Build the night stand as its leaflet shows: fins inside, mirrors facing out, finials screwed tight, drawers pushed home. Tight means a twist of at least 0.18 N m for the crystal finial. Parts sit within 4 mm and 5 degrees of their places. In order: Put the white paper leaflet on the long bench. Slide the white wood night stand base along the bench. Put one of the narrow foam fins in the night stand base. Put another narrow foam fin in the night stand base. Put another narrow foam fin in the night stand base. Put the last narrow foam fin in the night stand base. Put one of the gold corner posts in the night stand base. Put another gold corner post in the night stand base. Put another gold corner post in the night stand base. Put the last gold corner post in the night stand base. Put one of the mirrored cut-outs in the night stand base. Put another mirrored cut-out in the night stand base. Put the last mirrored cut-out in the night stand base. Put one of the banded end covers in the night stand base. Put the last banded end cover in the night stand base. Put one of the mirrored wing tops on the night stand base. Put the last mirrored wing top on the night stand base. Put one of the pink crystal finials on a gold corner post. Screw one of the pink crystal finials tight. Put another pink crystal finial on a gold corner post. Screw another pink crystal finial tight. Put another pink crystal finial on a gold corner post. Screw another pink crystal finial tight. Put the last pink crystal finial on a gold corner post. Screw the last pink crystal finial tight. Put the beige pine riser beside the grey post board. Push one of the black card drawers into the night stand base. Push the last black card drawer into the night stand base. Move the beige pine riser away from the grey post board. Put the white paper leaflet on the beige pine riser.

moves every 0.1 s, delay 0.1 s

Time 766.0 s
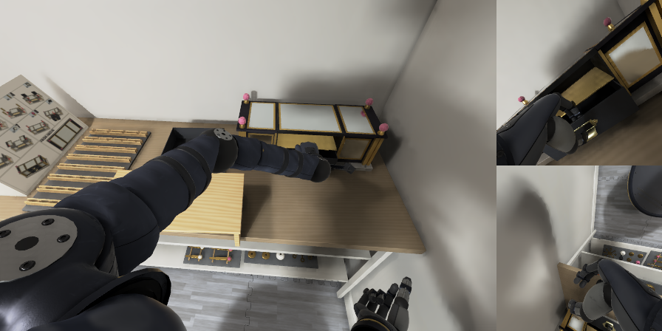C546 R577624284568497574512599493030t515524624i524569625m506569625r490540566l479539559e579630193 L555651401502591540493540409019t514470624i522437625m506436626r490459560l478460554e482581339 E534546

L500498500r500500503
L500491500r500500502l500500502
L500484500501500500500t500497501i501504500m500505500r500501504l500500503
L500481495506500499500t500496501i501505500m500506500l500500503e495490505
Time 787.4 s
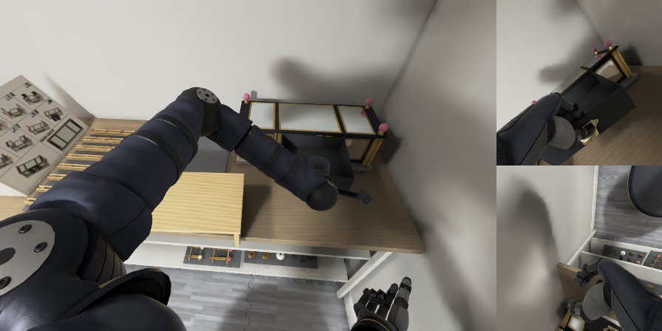C546 R577625284568497574512599493030t515524624i524569625m506569625r490540566l479539559e580630193 L553634366508592537479538410001t514464624i525447625m506449625r490457556l478458551e475561345 E534546

L501496505
hold
hold
L501501502
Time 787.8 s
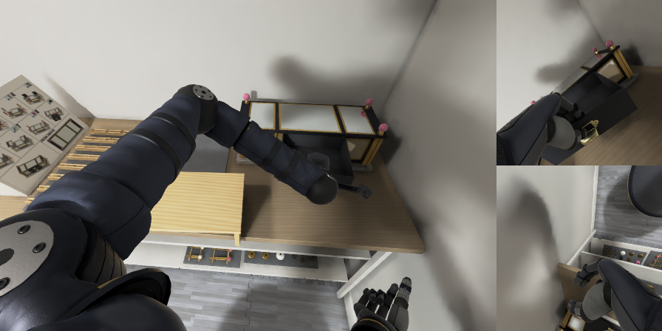C546 R577625284568497574512599493030t515524624i524569625m506569625r490540566l479539559e580630194 L553633367508593537479538410001t514464624i525448625m506450625r490457556l478458551e474561346 E534546

hold
L501501498501499500500t502469486
L500502494502497500500e508501498
L499503490502497499500
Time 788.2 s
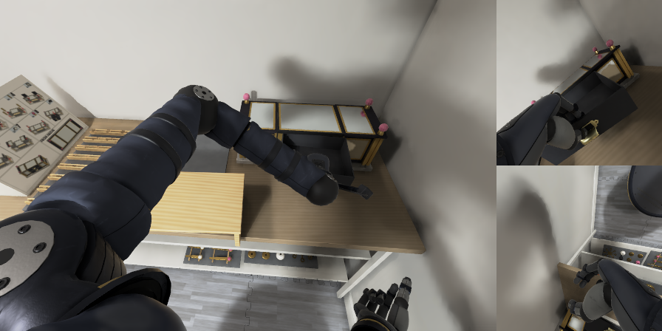C546 R577625284568497574512599493030t515524624i524569625m506569625r490540566l479539559e580630193 L553634366508592538481538410001t514464624i525447625m506449625r490457556l478458551e475561345 E534546

L498502489502497499500
L498502489503496499500
L499502490503496499500
L501502491503497499500
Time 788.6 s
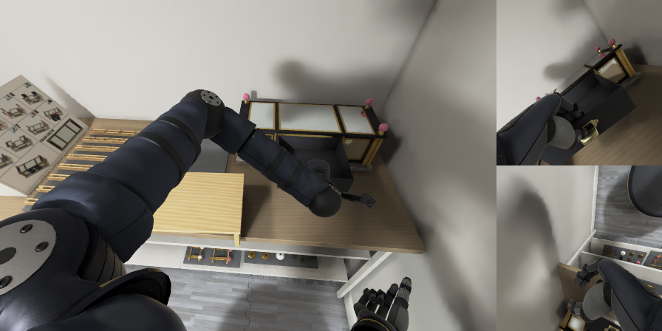C546 R577625284568497574512599493030t515524624i524569625m506569625r490540566l479539559e580630193 L552634362507591541485541410001t515464624i525447625m506449625r490457556l478458551e477563345 E534546

L502502493503497500500
L503501494504496500500
L503501495504496500500
hold
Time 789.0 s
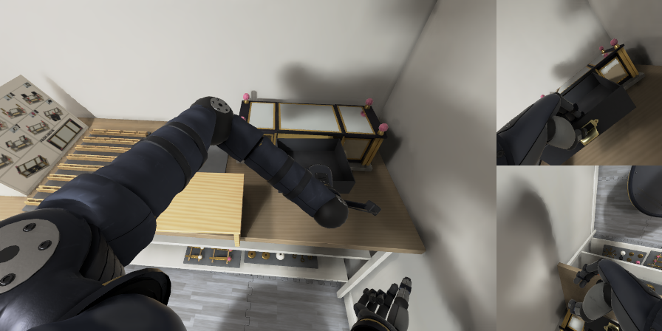C546 R577625284568497574512599493030t515524624i524569625m506569625r490540566l479539559e579630193 L553635359505589545491546411001t515464624i525447625m506449625r490457556l478458551e482566343 E534546

hold
hold
Lt503470486
hold
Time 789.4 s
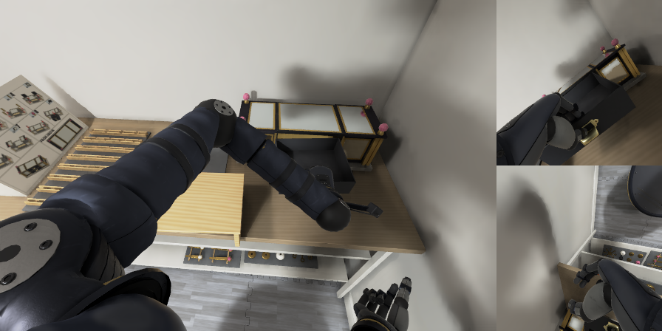C546 R577625284568497574512599493030t515524624i524569625m506569625r490540566l479539559e580630193 L553636359505589546491546412001t515464624i525447625m506449625r490457556l478458551e483566342 E534546

hold
hold
Li497510496
hold
hold
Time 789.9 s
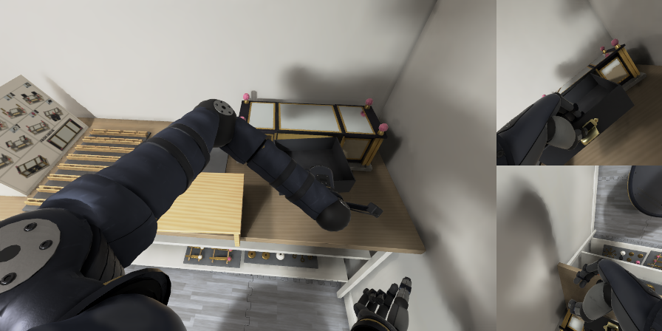C546 R577625284568497574512599493030t515524624i524569625m506569625r490540566l479539559e579630193 L553635359505589546491546412001t515463624i525446625m506449625r490457556l478458551e483566342 E534546

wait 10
L500499499501502500500
L499499498502504501500
L499498498502505501500
L499499499502505501500
L499500502
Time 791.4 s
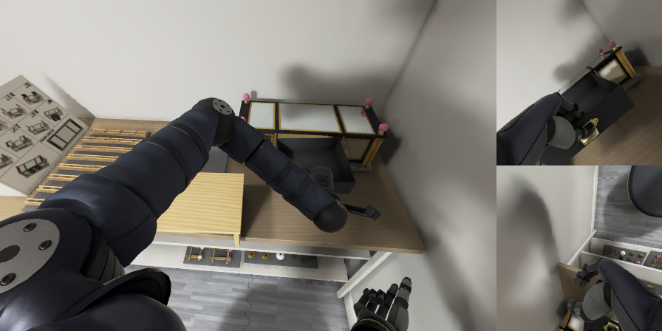C546 R577625284568497574512599493030t515524624i524569625m506569625r490540566l479539559e579630193 L553635359507588547486547413001t516463624i525446625m506450625r490457556l478458551e481565343 E534546

L500501504e499496501
L501500503500501500500
hold
hold
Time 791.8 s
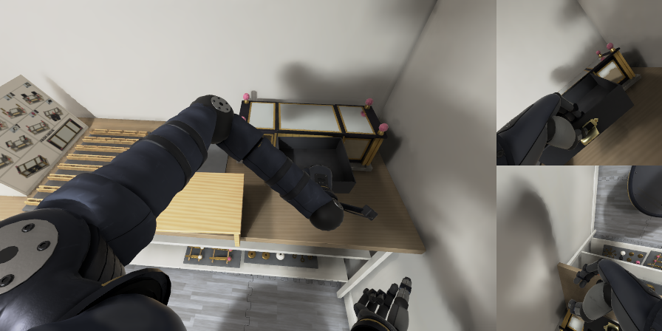C546 R577625284568497574512599493030t515524624i524569625m506569625r490540566l479539559e579630193 L553635360508588547483547414001t515463624i525446625m506449625r490457556l478458551e481564343 E534546

L500502501502500500500
L500504503
L500504505502499500500
L500502505
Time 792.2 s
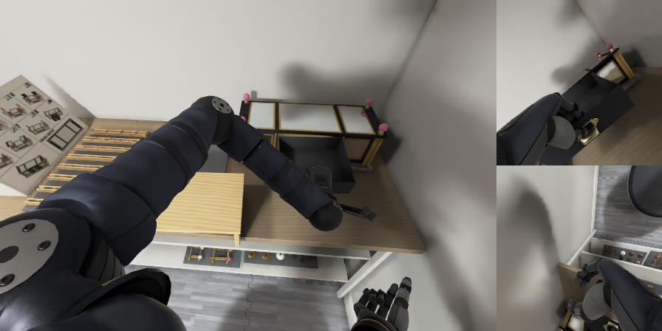C546 R577625284568497574512599493030t515524624i524569625m506569625r490540566l479539559e579630193 L553637361507587548484549414001t516463624i525446625m506449625r490457556l478458551e482566343 E534546

L502501504
L503500504
L505500502
L505500500
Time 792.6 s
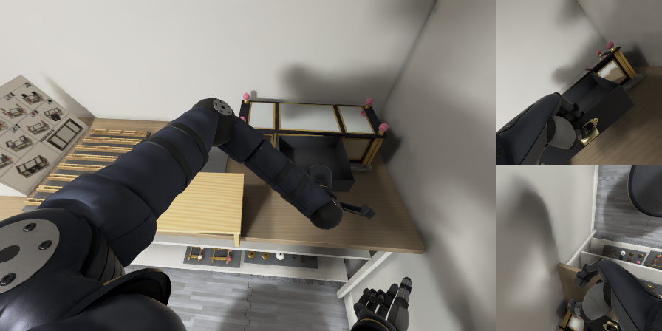C546 R577625284568497574512599493030t515524624i524569625m506569625r490540566l479539559e579630193 L554637363507587549484549414001t516463624i525446625m506450625r490457556l478458551e482566343 E534546

L502500500501501500500
L499499501501502500500
L496499503500503500500
L495500503500503500500
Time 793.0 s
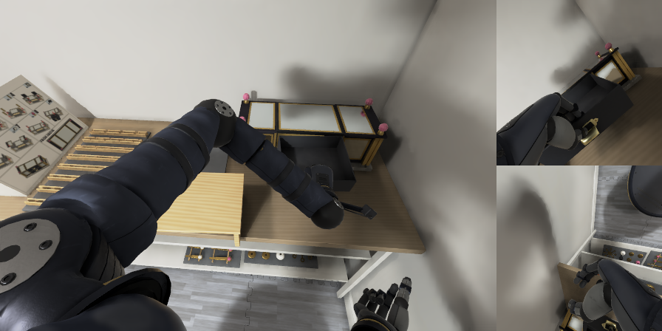C546 R577625284568497574512599493030t515524624i524569625m506569625r490540566l479539559e579630193 L555637363508587549482549415001t516463624i525446625m506450625r490457556l478458551e481566343 E534546

L495501502501503500500
L496502501
L497504501500501500500
L497505501
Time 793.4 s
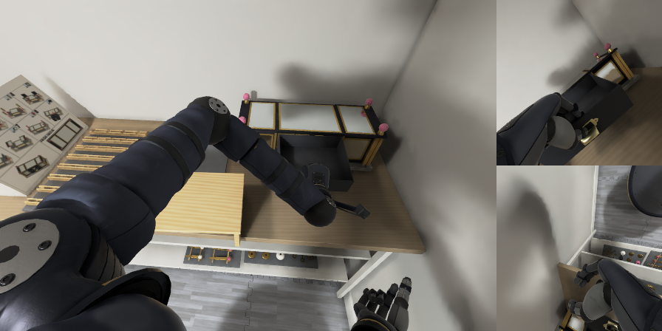C546 R577625284568497574512599493030t515524624i524569625m506569625r490540566l479539559e579630193 L553638365510587549479550416001t516463624i525446625m506450625r490457556l478458551e479566344 E534546

L497500501499500500500e499495501
L498495501497500500500
L499490502495500501500
L500488503494500501500
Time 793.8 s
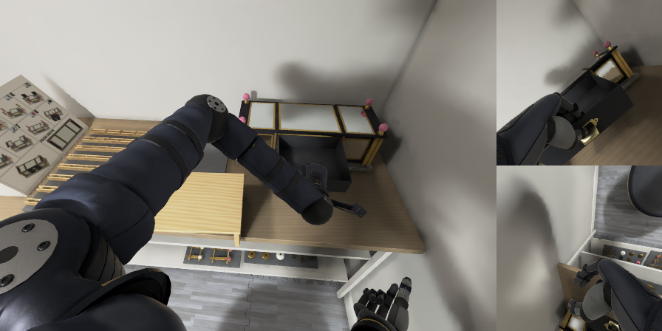C546 R577625284568497574512599493030t515524624i524569625m506569625r490540566l479539559e579630193 L552639365510588546479547414001t516463624i525446625m506450625r490457556l478458551e478564344 E534546

L500488504495500500500
L500490503496500500500
L500492505497500500500
L501495506
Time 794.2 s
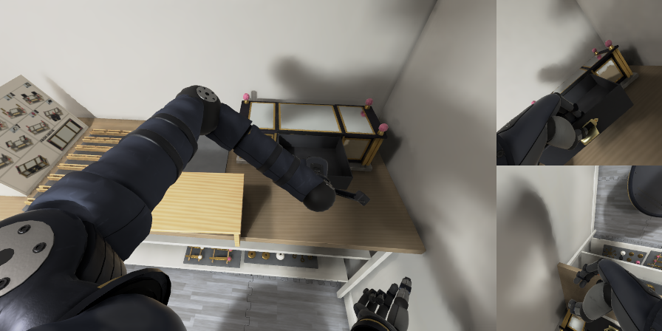C546 R577625284568497574512599493030t515524624i524569625m506569625r490540566l479539559e580630193 L552634366509592538479539411001t516463624i525446625m506450625r490457556l478458551e474560346 E534546

L501498505
hold
hold
hold
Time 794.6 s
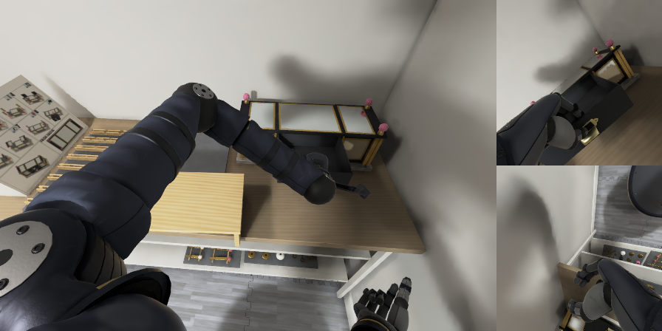C546 R577625284568497574512599493030t515524624i524569625m506569625r490540566l479539559e579630193 L552633368509592537479539410001t516463624i525446625m506450625r490457556l478458551e474560346 E534546

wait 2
L500499506
L500499514500501500500
L501499519
L501498521500501500500e497496501
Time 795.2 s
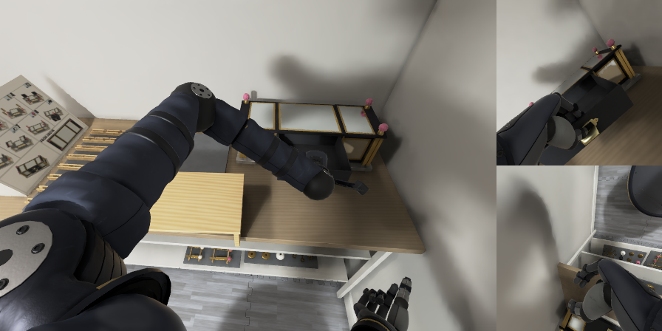C546 R577625284568497574512599493030t515524624i524569625m506569625r490540566l479539559e579630193 L553633373509592537478538410001t516463624i525446625m506450625r490457556l478458551e473560346 E534546

L501499525e498495501
Re499500499 L502498529e499497500
L503499532
L503498534
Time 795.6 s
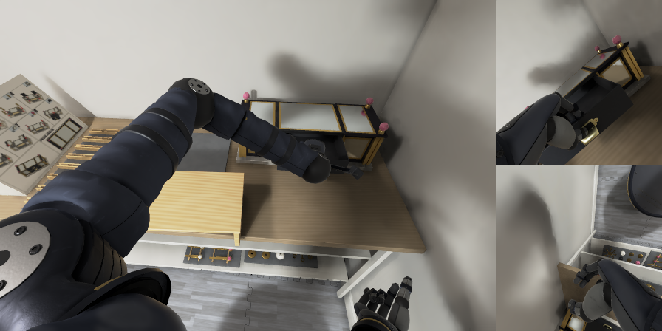C546 R577625284568497574512599493030t515524624i524569625m506569625r490540566l479539559e579630193 L554633385509593537477538410001t516463624i525446625m506450625r490457556l478458551e472559346 E534546

L502500534
L503499534e505502499
L502499528e507502499
L502498521i496511496e506502499
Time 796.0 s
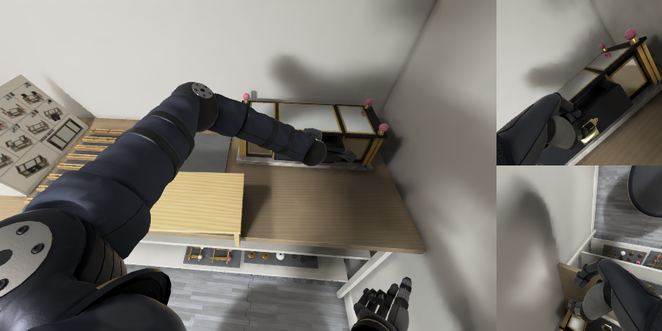C546 R577624284568497574512599493030t515524624i524569625m506569625r490540566l479539559e579630193 L555633399509593536477537410001t516463624i525446625m506450625r490457556l478458551e474559346 E534546

L501499511
hold
hold
hold
hold
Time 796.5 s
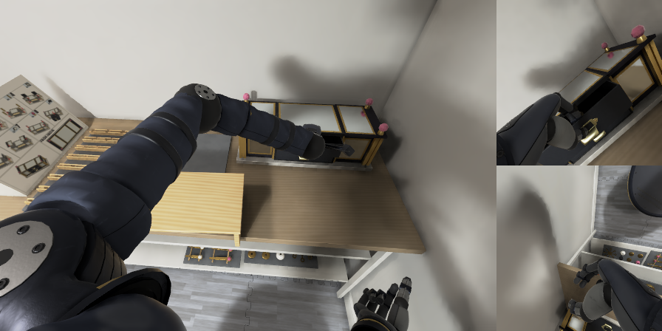C546 R577625284568497574512599493030t515524624i524569625m506569625r490540566l479539559e579630193 L555633402509593537477538410001t515463624i523446626m506450625r490457556l478458551e475560345 E534546

L500499500500500500500t500485495i499506498m499511493
Lt501500500i500501500m500501500
Lt500501500i500499500m500499500
Lt499502500i500497500m499498500
Lt499503499i500496499m499497499
